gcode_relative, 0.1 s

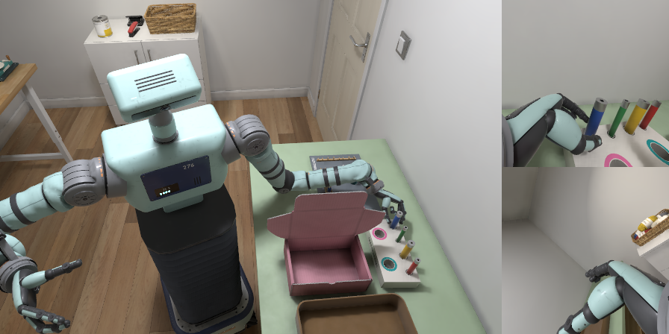R 414 -244 1268, 29 95 10, 96 -29 -2, 81, tips 13 -10 103, 18 89 104, 3 90 105. L 347 648 870, 79 -37 -49, -44 -90 -2, 16, tips 14 -20 105, 13 -59 106, 5 -37 54. Base. Camera 751 -40 1804, -65 26 -72, 39 92 -2

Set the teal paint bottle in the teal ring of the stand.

T2 G91 G1 X0.0 Y0.0 Z0.0 A0.0 B0.0 C0.0 S38.4
T2 M100 (thumb) -0.1 6.1 0.1
T2 M100 (index) 0.0 -5.4 0.0
T2 M100 (middle) 0.0 0.3 1.2
